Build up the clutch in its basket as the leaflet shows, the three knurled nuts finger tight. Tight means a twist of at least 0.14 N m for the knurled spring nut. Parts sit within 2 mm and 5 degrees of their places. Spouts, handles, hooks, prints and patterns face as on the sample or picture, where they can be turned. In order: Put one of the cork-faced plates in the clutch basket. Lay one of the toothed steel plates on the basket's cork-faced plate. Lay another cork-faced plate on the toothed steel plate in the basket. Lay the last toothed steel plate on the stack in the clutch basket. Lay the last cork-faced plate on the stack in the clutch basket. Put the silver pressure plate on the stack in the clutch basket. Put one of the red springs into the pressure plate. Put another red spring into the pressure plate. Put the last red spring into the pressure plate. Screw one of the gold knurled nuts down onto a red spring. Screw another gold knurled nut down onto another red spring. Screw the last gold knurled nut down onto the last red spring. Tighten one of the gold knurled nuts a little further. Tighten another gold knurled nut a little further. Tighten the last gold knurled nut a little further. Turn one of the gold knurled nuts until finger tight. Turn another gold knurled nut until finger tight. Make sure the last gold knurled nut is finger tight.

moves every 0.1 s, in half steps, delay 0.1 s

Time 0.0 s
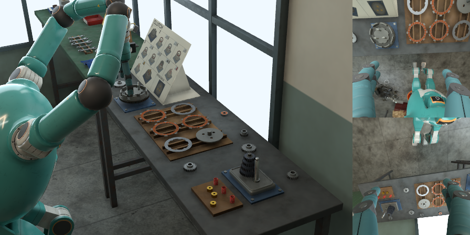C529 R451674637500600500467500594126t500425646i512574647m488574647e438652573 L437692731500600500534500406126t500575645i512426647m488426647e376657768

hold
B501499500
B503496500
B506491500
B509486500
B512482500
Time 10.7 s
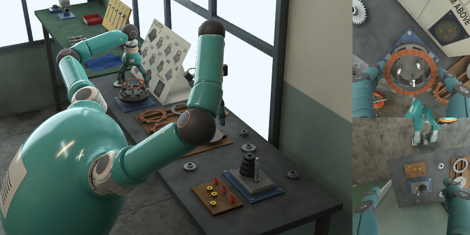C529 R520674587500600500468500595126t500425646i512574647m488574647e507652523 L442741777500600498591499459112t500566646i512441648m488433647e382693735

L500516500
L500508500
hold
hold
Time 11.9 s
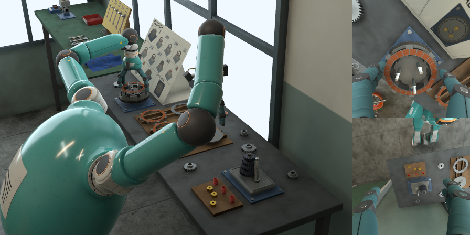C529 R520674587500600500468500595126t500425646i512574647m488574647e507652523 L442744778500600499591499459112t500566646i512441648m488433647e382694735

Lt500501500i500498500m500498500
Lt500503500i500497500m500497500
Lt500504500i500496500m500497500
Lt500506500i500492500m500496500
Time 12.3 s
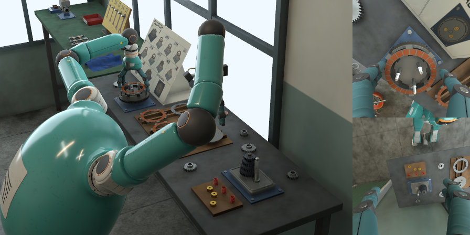C529 R520674587500600500468500595126t500425646i512574647m488574647e507652523 L442744778500600499591499459117t500569646i512439649m488430646e382694735

Lt500504500i500491499m500499500
hold
hold
Li500498499
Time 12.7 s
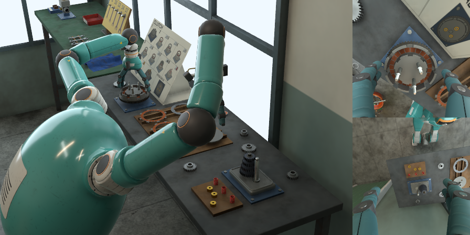C529 R520674587500600500468500595126t500425646i512574647m488574647e507652523 L442744778501600499591499459126t500574646i512429647m488428646e382694735

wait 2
L500492500t500495500i500503499m500505500
L501480498
L505462496t500495500i500504500m500505500
L510448490499502502500i500501500m500499500
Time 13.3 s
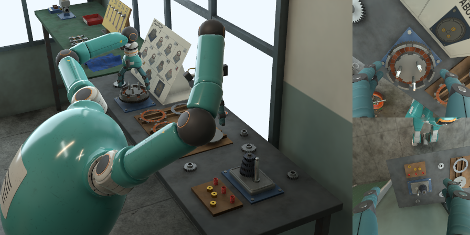C529 R520674587500600500468500595126t500425646i512574647m488574647e507652523 L442741777501600499591499459119t500569646i512432647m488433647e382693735

L530450469t500498501i500503501m500503501
L550462446500502500500t500499500i500502500m500501500
L563478432500504500500t500499500m500502500
L567492428502506501500t500495501i500504501m500504501
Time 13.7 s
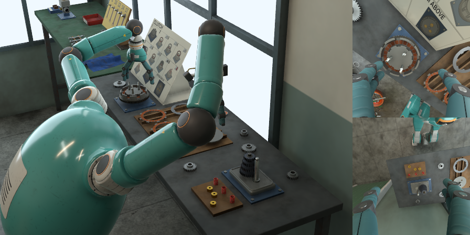C529 R520674587500600500468500595126t500425646i512574647m488574647e507652523 L452731767500600499590499457114t500566646i512435647m488435647e387690736

L568500426500508500500t500499500i500501500m500501500
L568500426500508500500t500496501i500503501m500503501
L574500432501506498500t500501500i500499500m500499500
L582502443501506498500t500502499i500498499m500498499
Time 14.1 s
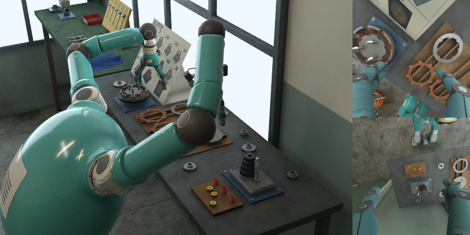C529 R520674587500600500468500595126t500425646i512574647m488574647e507652523 L468731751500600500588500452109t500563647i512437648m488437648e396687738

L589510466498508499500i500498499
L593522492498508499500e581478503
L588540505500506500500e579480500
L578552506501506498500e571488497
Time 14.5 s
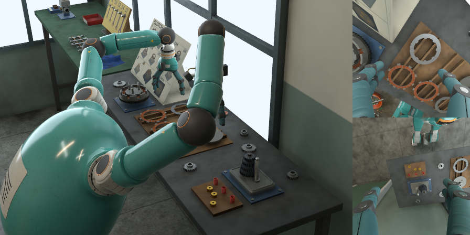C529 R520674587500600500468500595126t500425646i512574647m488574647e507652523 L485735747500600499585500448114t500566646i512435647m488435647e409683739

L558558504
L538552502
L520538502
L508524502
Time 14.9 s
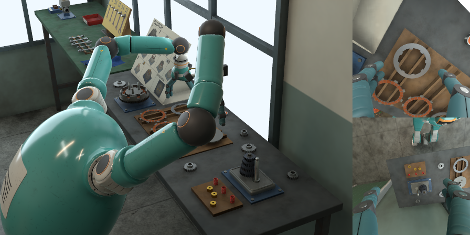C529 R521674587500600500468500595126t500425646i512574647m488574647e507652523 L496746748500600500584500446114t500566646i512435647m488435647e422682739

L502512501
hold
hold
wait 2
L500504500
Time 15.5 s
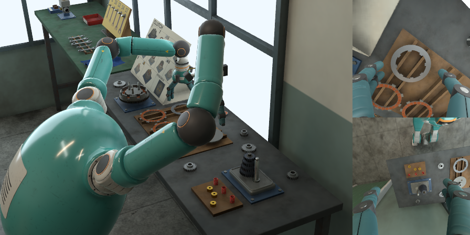C529 R520674587500600500468500595126t500425646i512574647m488574647e507652523 L497749748500600500584500446114t500566646i512435647m488435647e423683739

L500512500
L497524501
L497532501
L500532500
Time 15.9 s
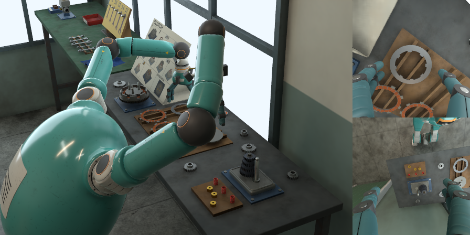C529 R520674587500600500468500595126t500425646i512574647m488574647e507652523 L497752748500600500584500446114t500566646i512435647m488435647e423684739

L501528498
L500522500
L500514500
hold
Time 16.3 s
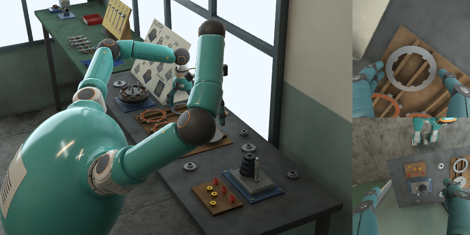C529 R520674587500600500468500595126t500425646i512574647m488574647e507652523 L497757748500600500584500446114t500566646i512435647m488435647e423685740

L500502500
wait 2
Lt500495500i500504500m500505500
Lt500494500i500505500
Li500505500m500505500
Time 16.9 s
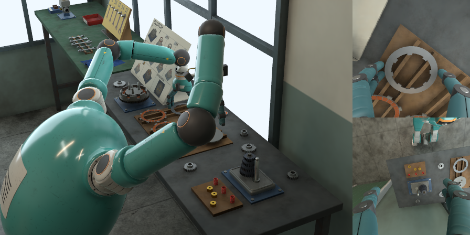C529 R520674587500600500468500595126t500425646i512574647m488574647e507652523 L497758748500600500584500446109t500563646i512437647m488438647e424685740

Li500505500m500505500
Lt500499500i500505500
Lt500502500i500501500m500501500
Lt500498501i500501501m500502501
Lt500494501i500503501m500504501
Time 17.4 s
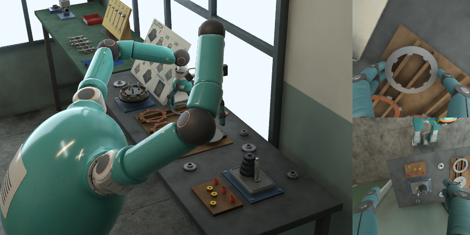C529 R520674587500600500468500595126t500425646i512574647m488574647e507652523 L497758748500600500584500446102t500561646i512442647m488442647e424685740

L500498500i500504501m500505501
L498492499t500494500i500506500m500507500
L498482499
L496468500t500494500i500506500
L488452500t500493501i500504500
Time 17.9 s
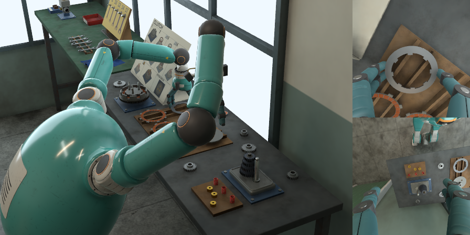C529 R520674587500600500468500595126t500425646i512574647m488574647e507652523 L496756748500600500584500446100t500561646i512444647m488444647e423685740

L472436500m500505501
L456426500502498501500
L442422501502496501500
L432428502499496502500
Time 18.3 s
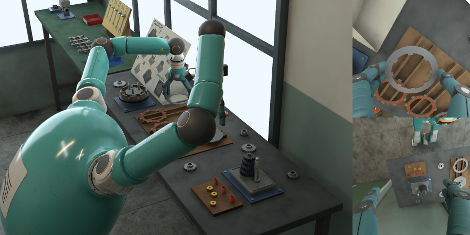C529 R520674587500600500468500595126t500425646i512574647m488574647e507652523 L489741748500600501585500447100t500561646i512444647m488444647e413683740

L420450507499496502500
L411472513500494500500
L411486534500494500500
L418496554499494502500e440526493
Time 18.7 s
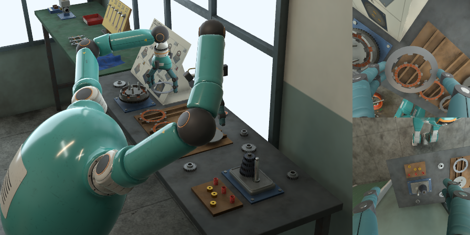C529 R521674587500600500468499595126t500425646i512574647m488574647e507652523 L474732750501600501586500450100t500560646i512444647m488444647e400685739

L423500564499494502500e451526492
L426500568e457522491
L426500568500496500500e459520490
L428502564500496500500
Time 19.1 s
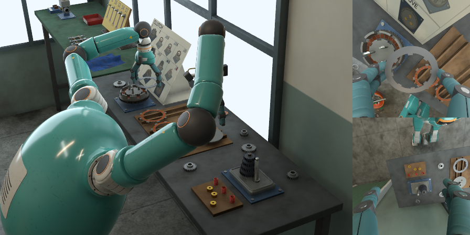C529 R521674587500600500468500595126t500425646i512574647m488574647e507652523 L456731763501600500588500453100t500560646i512444647m488444647e388691737

L440508555501496503500
L453514545501498503500
L473516526
L487516511
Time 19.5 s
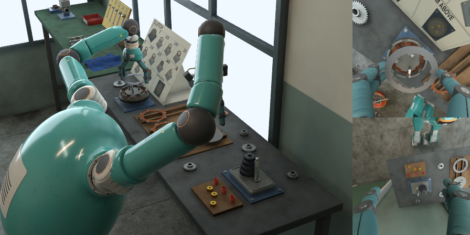C529 R520674587500600500468500595126t500425646i512574647m488574647e507651523 L443733775500600500589500455100t500560646i512444647m488444647e382693735

L495510504
hold
hold
hold
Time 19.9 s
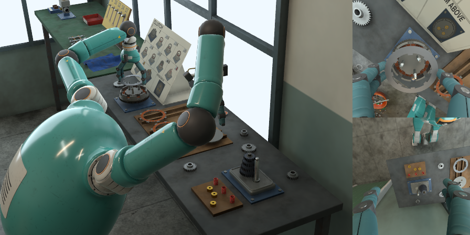C529 R520674587500600500468500595126t500425646i512574647m488574647e507651523 L441735776500600500589500455100t500560646i512444647m488444647e381693735

hold
L502504501
L502510501498500499500
L502522501496500500500
L502530501494498499500
L500530500
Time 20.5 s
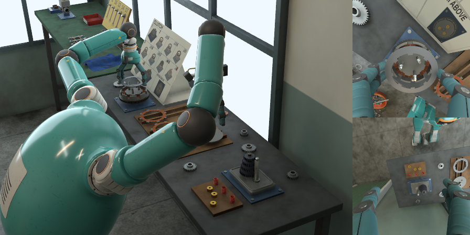C529 R520674587500600500468500595126t500425646i512574647m488574647e507651523 L441738776500600498589499455100t500560646i512444647m488444647e381693735

L500526500498500499500
L500520500
L500512500e498506499
L500506500e498506499
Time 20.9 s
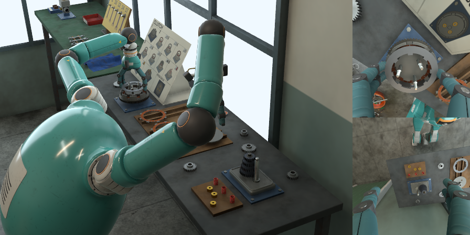C529 R520674587500600500468500595126t500425646i512574647m488574647e507652523 L441744777501600496590498456100t500560646i512444647m488444647e381694735

Le498504499
hold
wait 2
L498500499
hold
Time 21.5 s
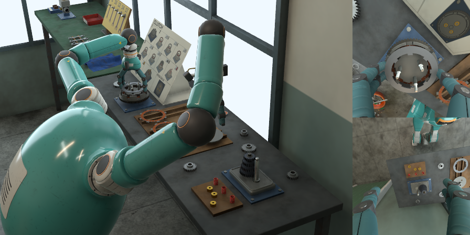C529 R520674587500600500468500595126t500425646i512574647m488574647e507652523 L441744777501600496590498456100t500560646i512444646m488444647e381694735

hold
hold
Lt500496500i500503500m500503500
Lt500501500i500500501m500500501
Lt500502500i500498500m500498500
